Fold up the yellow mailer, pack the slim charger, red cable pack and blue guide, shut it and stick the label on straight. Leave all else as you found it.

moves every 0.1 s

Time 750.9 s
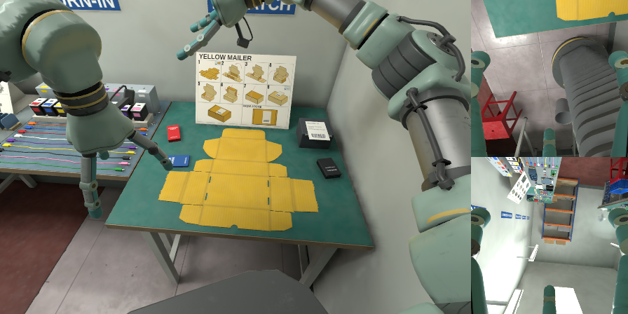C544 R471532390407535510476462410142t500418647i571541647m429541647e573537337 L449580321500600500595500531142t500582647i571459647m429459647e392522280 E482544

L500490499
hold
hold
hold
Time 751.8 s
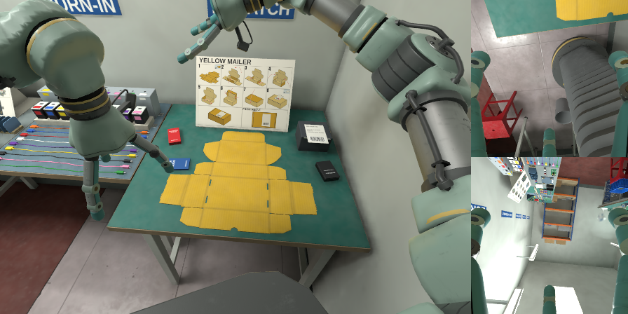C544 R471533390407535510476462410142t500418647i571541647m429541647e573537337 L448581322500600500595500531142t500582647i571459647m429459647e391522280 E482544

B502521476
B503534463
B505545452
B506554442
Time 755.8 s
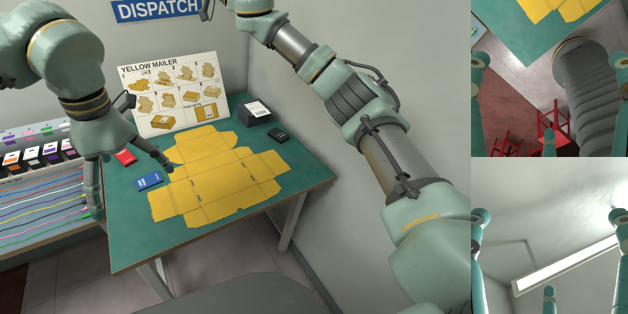C544 R470500419430457557464453419142t500418647i571541647m429541647e558553340 L449582322500600500595500531142t500582647i571459647m429459647e392522280 E482544

R531541550477529508500e477526500
R528556546473527503500e477525499
R525569539470525498500e478524498
R521581530468521494500e478526497
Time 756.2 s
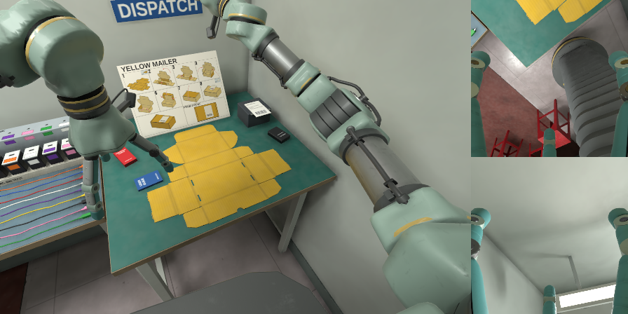C544 R481518437456476586445431453142t500418647i571541647m429541647e553561340 L449581322500600500595500531142t500582647i571459647m429459647e392522280 E482544

R517589522466518491500e479524496
R513596513465514489500e479523496
R511601505464512487500e478522495
R510603496464509486500e481523493
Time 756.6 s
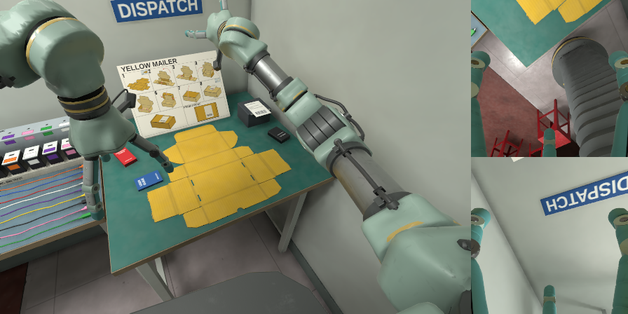C544 R486550442470514594432427489142t500418647i571541647m429541647e548569339 L449581321500600500595500531142t500582647i571459647m429459647e392522280 E482544

R511600489465507487500e482522493
R519596484465506489500e487520494
R533592483465508495500e495521494
R551586484465511501500
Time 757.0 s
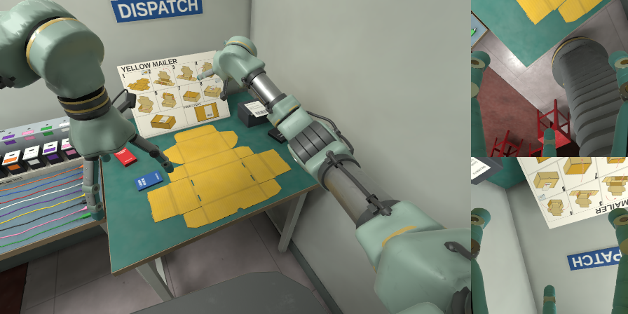C544 R492582438480551584426437521142t500418647i571541647m429541647e544577337 L449581322500600500595500531142t500582647i571459647m429459647e392522280 E482544

R565579484465515507500
R570570484468516510500
R566560482471516511500
R556550481476514510500
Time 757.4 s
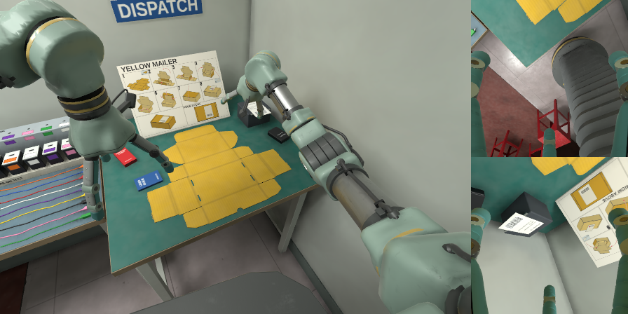C544 R513605433486575564438442553142t500418647i571541647m429541647e551583335 L449581321500600500595500531142t500582647i571459647m429459647e392522280 E482544

R545538482480511508500
R534529484485508506500
R524519487489506505500
R515511491493504503500
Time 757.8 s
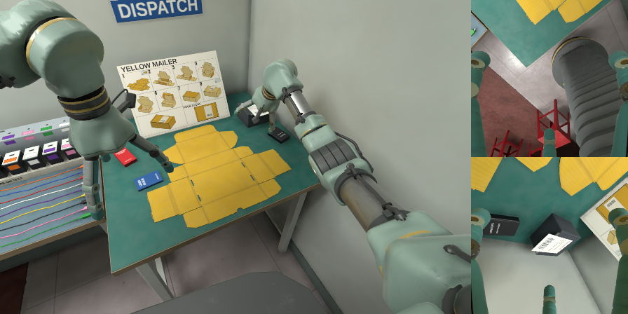C544 R524615429485584552447448568142t500418647i571541647m429541647e556586334 L449581322500600500595500531142t500582647i571459647m429459647e392522280 E482544

hold
hold
hold
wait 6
L501499498500500499500
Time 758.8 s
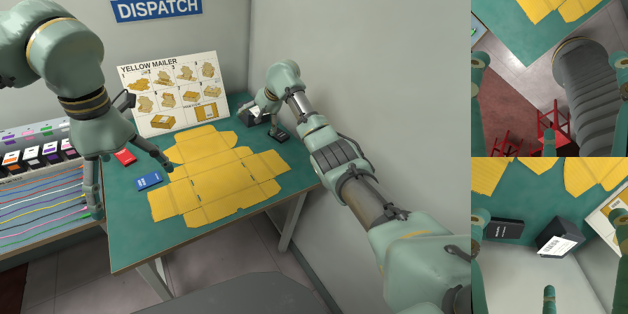C544 R525616428485585551449450569142t500418647i571541647m429541647e557586334 L449581322500600500595500531142t500582647i571459647m429459647e392522280 E482544

L502500497499500498500
L505501495498499496500
L507502493496499494500
L510503491494498491500
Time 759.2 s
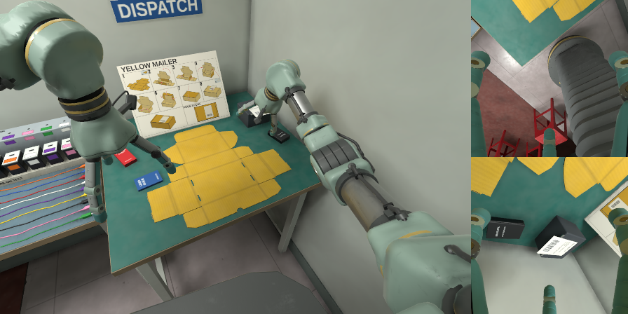C544 R525616428485585551449449569142t500418647i571541647m429541647e557586334 L450582320504600497595497532142t500582647i571459647m429459647e391523280 E482544

L512503489493498488500
L515503486491497486500
L517503484489497484500
L520503481487496482500
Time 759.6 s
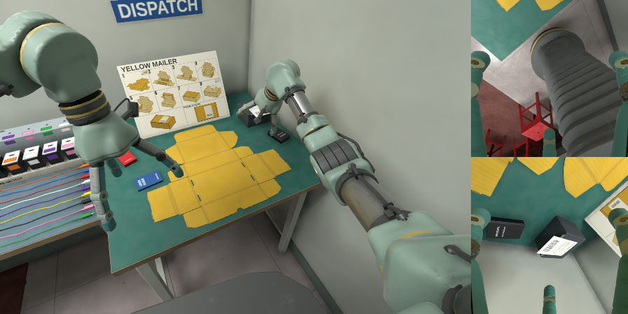C544 R525616428485585551449450569142t500418647i571541647m429541647e557586334 L455583316519597488593486535142t500582647i571459647m429459647e389529280 E482544

L522502478485496480500
L523500475483495479500e491530499
L523498473480495478500
L524495471478494478500
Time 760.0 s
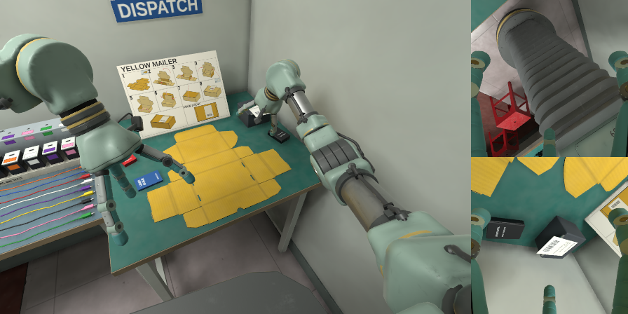C544 R525616428485585551449450569142t500418647i571541647m429541647e557586334 L462583310538589475587475542142t500582647i571459647m429459647e386538280 E482544

R500497498 L524493469475494478500
L524489467472494478500e494538498
Re494498501 L523485467470495477500e496537498
L522480468468495477500e497537497
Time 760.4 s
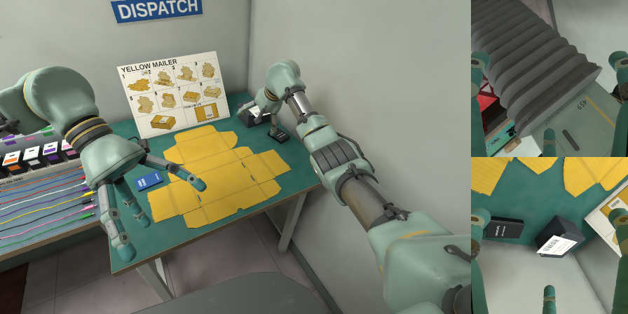C544 R525616428485585551449449569142t500418647i571541647m429541647e557586334 L472580298562563453576469557142t500582647i571459647m429459647e384551279 E482544

L519475470465495477500e498540496
L516470473463495477500e498542494
L512466478461496476500e499542493
L509463485460496476500
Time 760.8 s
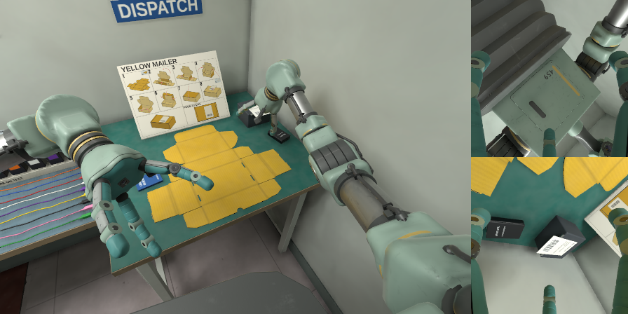C544 R525616428485585551449450569142t500418647i571541647m429541647e556586334 L477570290576524439565477572142t500582647i571459647m429459647e383562277 E482544

L505461493459495476500
L501460504459494476500
L498461515459492476500e502540488
L496464528459490477500e503537488
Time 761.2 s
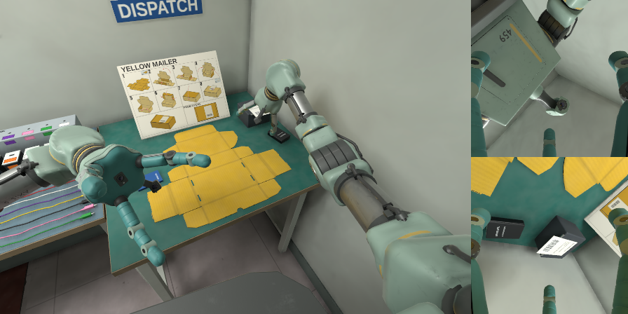C544 R525616428485585551449450569142t500418647i571541647m429541647e556586334 L478556292580477444556496583142t500582647i571459647m429459647e383575274 E482544

L497469542458486479500e505533490
L498476557458483482500e507530492
L501485571458479486500e508526495
L504496580460477491500e509521498
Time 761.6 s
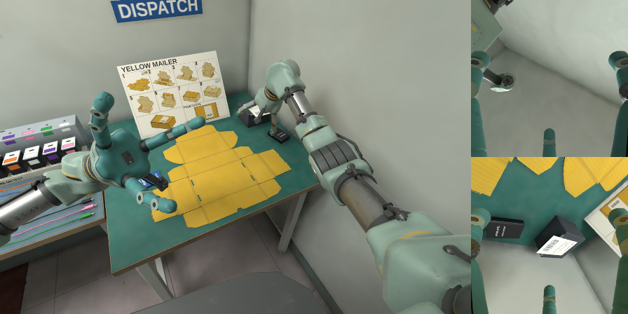C544 R525616428485585551449449569142t500418647i571541647m429541647e556586334 L477548311579443478542525587142t500582647i571459647m429459647e384585271 E482544

L507507584462475497500e510515502
L508517585464475502500e510510505
L508525582466476506500e510505508
L507532579467477509500e510502510
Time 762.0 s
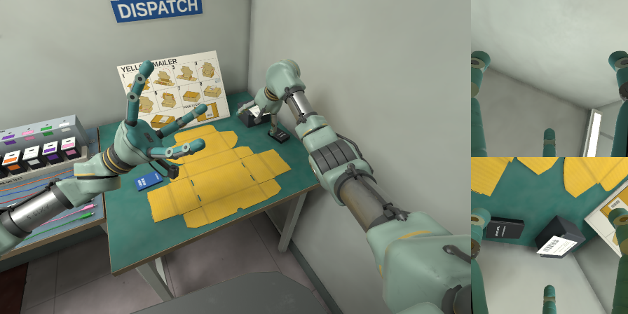C544 R525616428485585551449450569142t500418647i571541647m429541647e556586334 L479552335580442516522554581142t500582647i571459647m429459647e387589272 E482544

L505538574468478511500e510500511
L503543569469478513500e510497512
L501547563471479515500e510495513
L499550557472480518500e510493514
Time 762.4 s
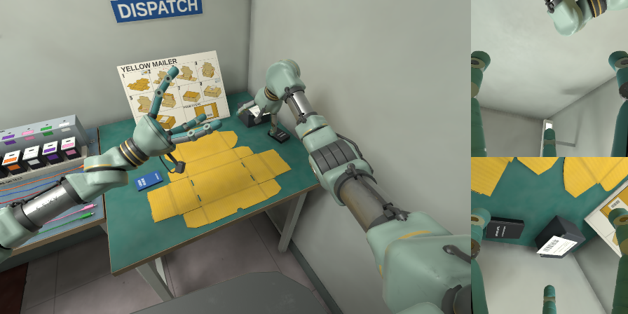C544 R525616428485585551449450569142t500418647i571541647m429541647e556586334 L480568362577467554494582558142t500582647i571459647m429459647e390588275 E482544

L496551551473482519500
L493551545474483520500
L489550539475483520500
L485549533476484521500
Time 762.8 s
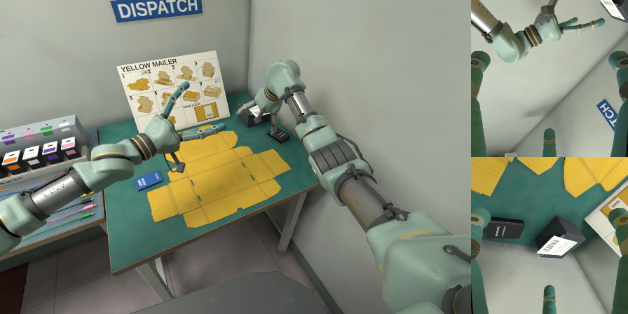C544 R525616428485585551449450569142t500418647i571541647m429541647e556586334 L478585377569500572468590530142t500582647i571459647m429459647e392586279 E482544

L483548526477485522500e510487515
L479546521477485522500
L478544515478486521500
L476541510479487521500e510485514
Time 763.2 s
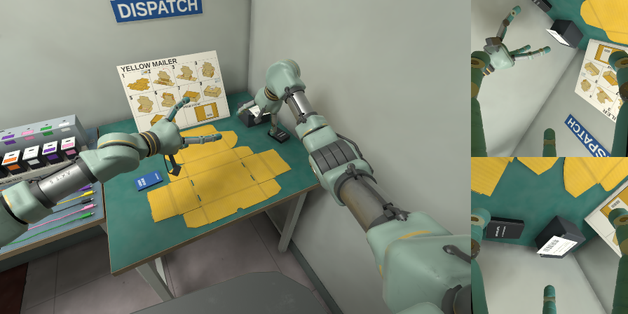C544 R525616428485585551449450569142t500418647i571541647m429541647e556586334 L471601384553533578446584501142t500582647i571459647m429459647e395582283 E482544

L474537505480488521500e510487513
L473534501480489520500e511488513
L473529498481490520500e511488512
L472526495482491519500e511489512
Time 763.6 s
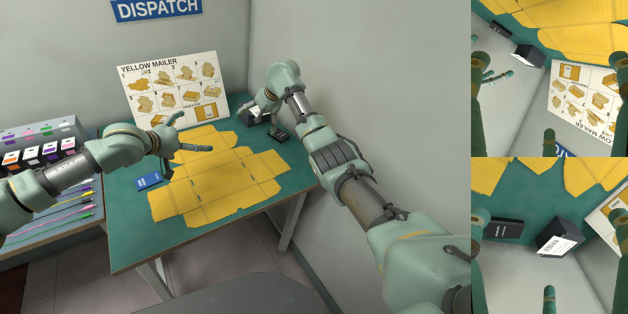C544 R525616428485585551449450569142t500418647i571541647m429541647e556586334 L463611385537556574432571480142t500582647i571459647m429459647e398579286 E482544

L472522493484492519500e510489511
L473519490485492518500e510489511
L474515489486493517500e510491510
L474511489486493516500e510491509
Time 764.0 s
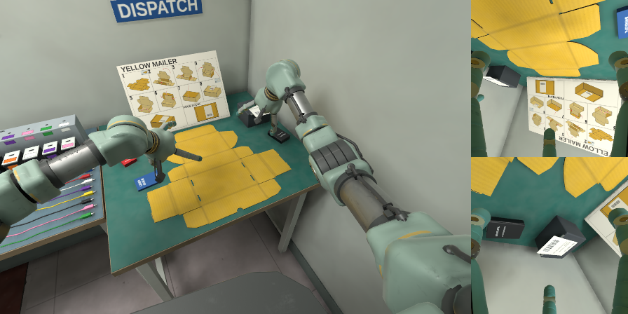C544 R525616428485585551449450569142t500418647i571541647m429541647e556587334 L453619383516575565422549462142t500582647i571459647m429459647e400575289 E482544

L476508488487494516500e510491509
L477506488488495515500e510492509
L479504489490496514500e509493508
L480502489491496512500e508494507
